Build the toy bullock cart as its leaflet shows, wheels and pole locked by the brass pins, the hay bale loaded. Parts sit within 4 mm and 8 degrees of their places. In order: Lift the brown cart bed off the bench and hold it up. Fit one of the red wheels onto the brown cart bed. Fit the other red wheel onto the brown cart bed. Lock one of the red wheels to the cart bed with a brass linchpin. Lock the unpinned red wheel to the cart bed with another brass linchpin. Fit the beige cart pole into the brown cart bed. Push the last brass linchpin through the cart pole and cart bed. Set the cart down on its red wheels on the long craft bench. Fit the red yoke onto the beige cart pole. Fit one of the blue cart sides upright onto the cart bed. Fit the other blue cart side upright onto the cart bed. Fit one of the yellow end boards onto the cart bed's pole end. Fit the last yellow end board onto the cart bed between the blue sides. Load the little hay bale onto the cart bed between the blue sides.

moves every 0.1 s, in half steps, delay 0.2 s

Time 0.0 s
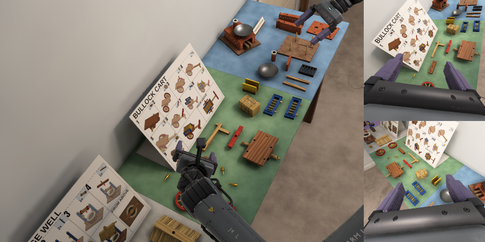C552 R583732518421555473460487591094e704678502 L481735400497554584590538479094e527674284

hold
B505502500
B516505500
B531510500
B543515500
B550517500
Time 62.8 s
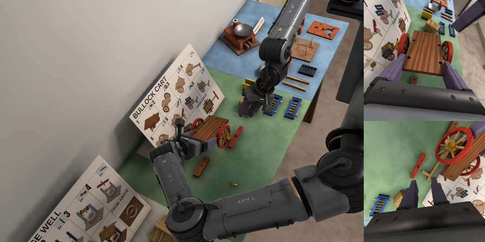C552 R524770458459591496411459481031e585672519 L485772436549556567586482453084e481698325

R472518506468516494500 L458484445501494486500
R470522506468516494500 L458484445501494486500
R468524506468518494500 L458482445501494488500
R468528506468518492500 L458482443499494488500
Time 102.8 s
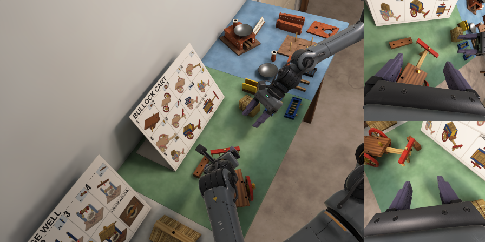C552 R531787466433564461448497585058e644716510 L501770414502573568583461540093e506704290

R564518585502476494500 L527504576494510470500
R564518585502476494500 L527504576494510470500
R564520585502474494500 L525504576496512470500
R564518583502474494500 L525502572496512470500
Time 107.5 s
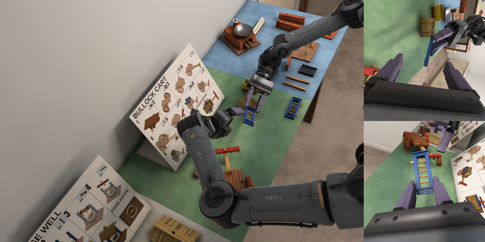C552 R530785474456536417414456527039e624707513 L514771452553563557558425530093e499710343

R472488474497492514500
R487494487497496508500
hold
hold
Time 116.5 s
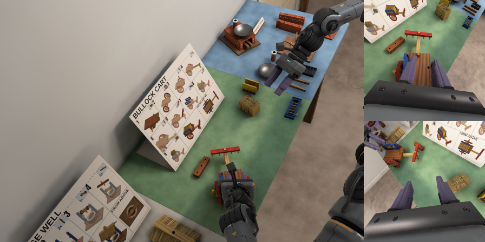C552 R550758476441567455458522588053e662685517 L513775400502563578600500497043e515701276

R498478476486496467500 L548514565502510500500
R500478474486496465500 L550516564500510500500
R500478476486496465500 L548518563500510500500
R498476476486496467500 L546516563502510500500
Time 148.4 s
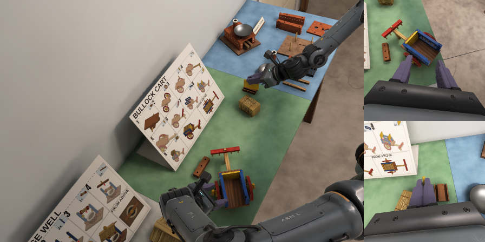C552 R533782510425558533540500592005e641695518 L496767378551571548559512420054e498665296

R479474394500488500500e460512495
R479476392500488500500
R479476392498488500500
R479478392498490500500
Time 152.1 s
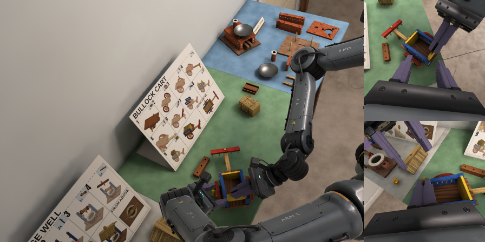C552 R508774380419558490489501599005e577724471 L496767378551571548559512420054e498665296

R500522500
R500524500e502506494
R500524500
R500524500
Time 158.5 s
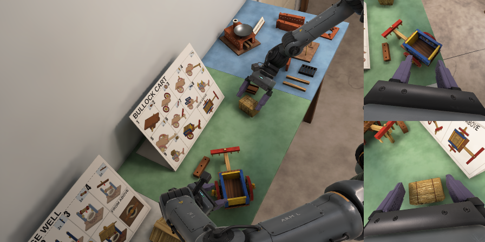C552 R531796493442564450435500576094e627696517 L496767378551571548559512420054e498665296

hold
hold
hold
hold
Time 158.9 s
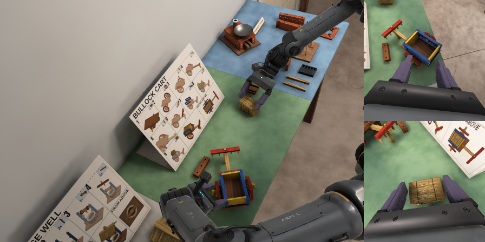C552 R531796493442564450435500576077e627696517 L496767378551571548559512420054e498665296

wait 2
R498480498500502500500e506482504
R497458490500506500500
R490446467500512500500
R482446437500516500500
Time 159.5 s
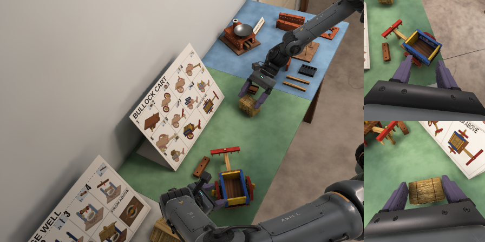C552 R531793492441564451436500577077e627695518 L496767378551571548559512420054e498665296

R478448418500516500500
R478452414500514500500
R478458412500514500500
R478462408498514500500e474496498
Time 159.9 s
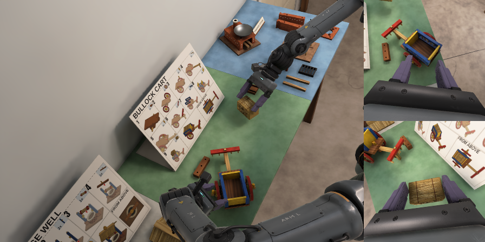C552 R527781478436564458445500584077e631690519 L496767378551571548559512420054e498665296

R478464406498512502500
R478466406500512502500
R478468406500512500500
R476470406500510500500
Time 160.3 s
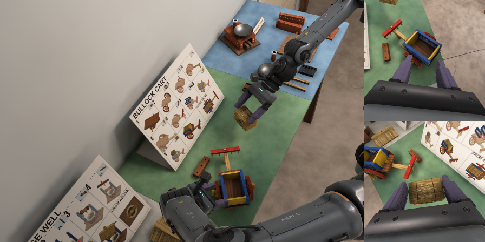C552 R522773458432564465454500589077e626690519 L496767378551571548559512420054e498665296

R476472406500510500500
R479474404500512500500e420510470
R479478404500512500500e412508464
R477478404500512500500
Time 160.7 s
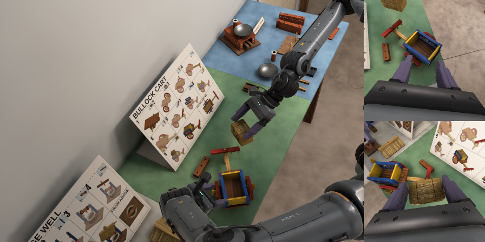C552 R517766437429564471462501593077e613693515 L496767378551571548559512420054e498665296

R477480404500514500500
R477484402500514500500
R477490402500514500500
R478496406500516500500
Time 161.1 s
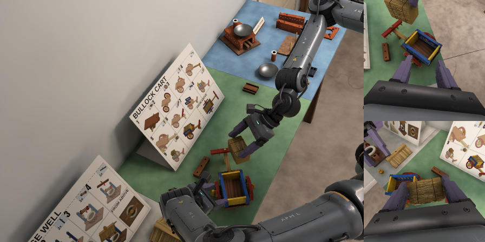C552 R512762416426564478472501596077e594696505 L496767378551571548559512420054e498665296

R480504416500518500500
R485514429500518500500
R491524457500512500500
R497530486500506500500
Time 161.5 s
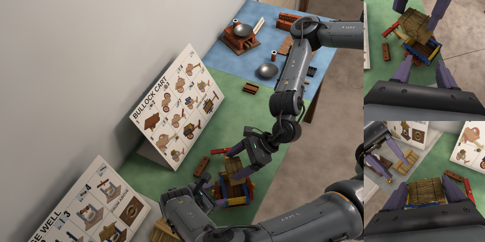C552 R507762396424564487484501599077e577705487 L496767378551572548559511420054e498665297

R500520502
hold
hold
R500500500
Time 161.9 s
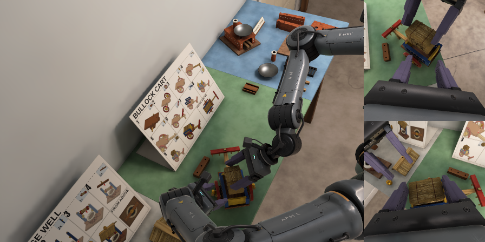C552 R507766393424564491489501599077e573709479 L496767378551571548559512420054e498665296

hold
R500504500
R498510500500500502500
R496512498
R498512500
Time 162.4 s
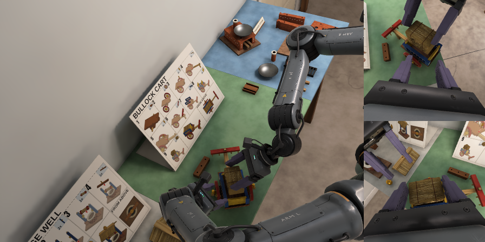C552 R507767393424564491488501599077e573709480 L496767378551571548559512420054e498665296

R500516500
R500522500
R500526500
R500528500
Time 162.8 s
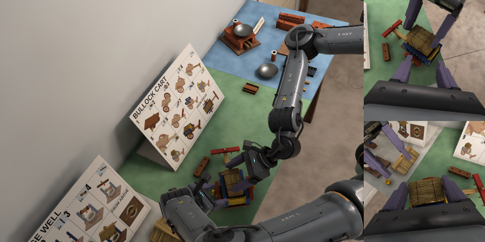C552 R506770392423563491488501599077e572707479 L496767378551571548559512420054e498665296

R500528500
R500528500
R500522500
hold
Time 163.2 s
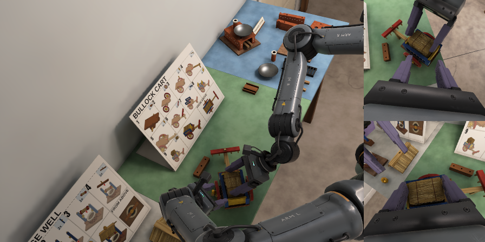C552 R506777392423563491488501599077e570706477 L496767378551571548559512420054e498665296

hold
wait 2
R500500500500502500510
hold
hold
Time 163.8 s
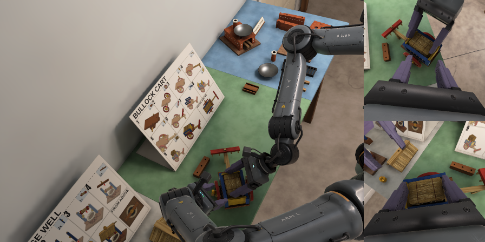C552 R506779392423563491488501599077e570706476 L496767378551571548559512420054e498665296

hold
hold
hold
R510482501 L496478494
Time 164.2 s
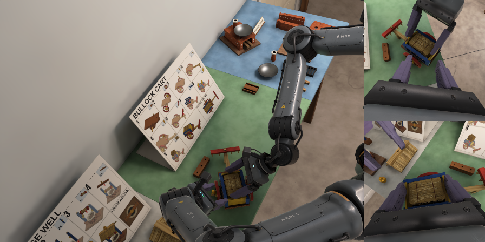C552 R506779393423563491489501599087e570706476 L496767378551571548559512420054e498665296

R522462505 L493454489e514490469
R539448511 L491432485e521496455
R557444518 L491422481e525502452
R565450522 L491422481e523504457
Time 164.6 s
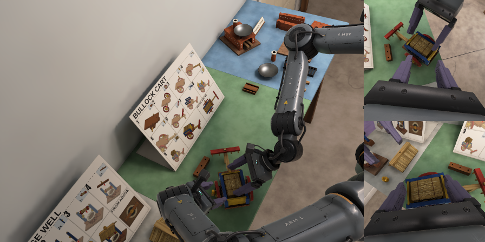C552 R509773393423563491489501599087e571706478 L495760376551572548559512420054e500664293

R562460524 L491428483e518504467
R551468520 L491440487e512502477
R537478515500500500500 L493458489
R520488507 L496478494
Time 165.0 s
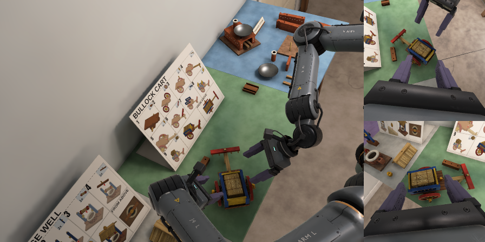C552 R523763398423563491489501599087e581712487 L493744372550572548559512420054e505664284

hold
hold
R500500500
hold
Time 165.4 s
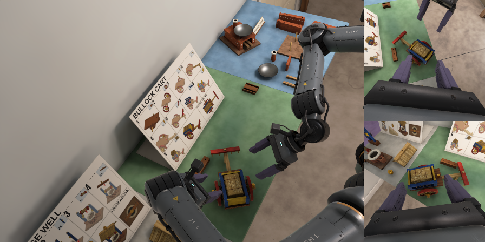C552 R527760399423563491489501599087e586715489 L492740371551572548559512420054e506664282

hold
hold
hold
hold
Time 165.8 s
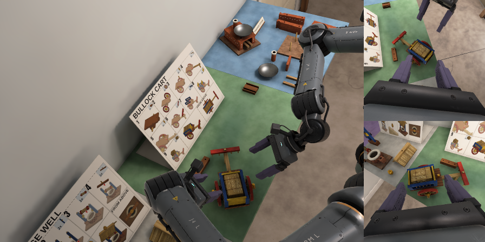C552 R527760399423563491489501599087e586716489 L492740371551571548559512420054e506664282

hold
hold
hold
hold
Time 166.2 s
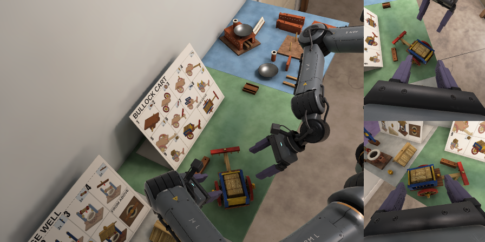C552 R527760399423563491489501599087e586716489 L492740371551571548559512420054e506664282

hold
hold
hold
hold
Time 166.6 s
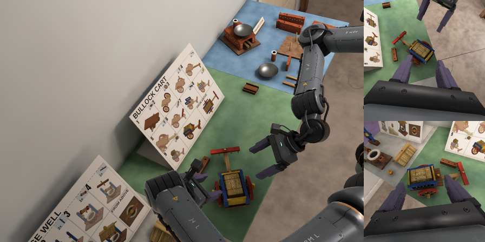C552 R527760399423563491489501599087e586716489 L492740371551571548559512420054e506664282

done
